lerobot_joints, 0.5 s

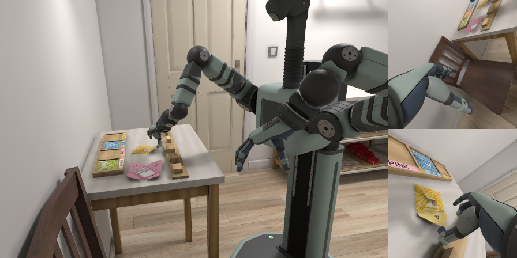R joints 133 7 13 109 68 -9 66, 465 -383 36, 3 -26 -96, 9 -96 27, 40, tips 13 3 97, 13 76 98, 5 36 63, -8 34 56. L joints 165 66 44 108 65 -32 -81, 436 305 202, -1 0 -100, -77 64 1, 81, tips 13 10 103, 18 -89 104, 3 -89 105, -11 -90 102. Torso joints 590. Base. Camera 821 741 476, -42 -85 -31, -89 45 -3
{"right_j1.pos": 133.4, "right_j2.pos": 6.8, "right_j3.pos": 12.9, "right_j4.pos": 109.4, "right_j5.pos": 67.9, "right_j6.pos": -8.7, "right_j7.pos": 66.1, "right_grip.pos": 50, "right_thumb_x.pos": 12.7, "right_thumb_y.pos": 3.1, "right_thumb_z.pos": 97.3, "right_index_x.pos": 12.9, "right_index_y.pos": 75.7, "right_index_z.pos": 98.2, "right_middle_x.pos": 5.3, "right_middle_y.pos": 36.4, "right_middle_z.pos": 62.6, "right_ring_x.pos": -8.2, "right_ring_y.pos": 33.5, "right_ring_z.pos": 55.6, "left_j1.pos": 164.6, "left_j2.pos": 65.9, "left_j3.pos": 43.8, "left_j4.pos": 108.4, "left_j5.pos": 65.1, "left_j6.pos": -32.1, "left_j7.pos": -80.5, "left_grip.pos": 100, "left_thumb_x.pos": 12.6, "left_thumb_y.pos": 10.3, "left_thumb_z.pos": 103.3, "left_index_x.pos": 17.7, "left_index_y.pos": -89.0, "left_index_z.pos": 104.3, "left_middle_x.pos": 3.4, "left_middle_y.pos": -89.5, "left_middle_z.pos": 105.3, "left_ring_x.pos": -10.6, "left_ring_y.pos": -90.1, "left_ring_z.pos": 102.1, "t1.pos": 589.9, "forward.pos": 0.0, "left.pos": 0.0, "turn_left.pos": 0.0}

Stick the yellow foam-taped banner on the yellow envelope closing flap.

{"right_j1.pos": 130.3, "right_j2.pos": 7.7, "right_j3.pos": 12.0, "right_j4.pos": 109.5, "right_j5.pos": 66.7, "right_j6.pos": -6.2, "right_j7.pos": 67.8, "right_grip.pos": 50, "right_thumb_x.pos": 12.6, "right_thumb_y.pos": 3.1, "right_thumb_z.pos": 97.3, "right_index_x.pos": 12.8, "right_index_y.pos": 75.7, "right_index_z.pos": 97.7, "right_middle_x.pos": 5.3, "right_middle_y.pos": 36.4, "right_middle_z.pos": 62.7, "right_ring_x.pos": -8.2, "right_ring_y.pos": 33.5, "right_ring_z.pos": 55.6, "left_j1.pos": 164.7, "left_j2.pos": 65.9, "left_j3.pos": 43.9, "left_j4.pos": 108.5, "left_j5.pos": 65.1, "left_j6.pos": -32.1, "left_j7.pos": -80.5, "left_grip.pos": 100, "left_thumb_x.pos": 12.6, "left_thumb_y.pos": 10.3, "left_thumb_z.pos": 103.3, "left_index_x.pos": 17.7, "left_index_y.pos": -89.0, "left_index_z.pos": 104.3, "left_middle_x.pos": 3.4, "left_middle_y.pos": -89.5, "left_middle_z.pos": 105.3, "left_ring_x.pos": -10.6, "left_ring_y.pos": -90.1, "left_ring_z.pos": 102.1, "t1.pos": 589.9, "forward.pos": 0.0, "left.pos": -0.1, "turn_left.pos": 0.0}
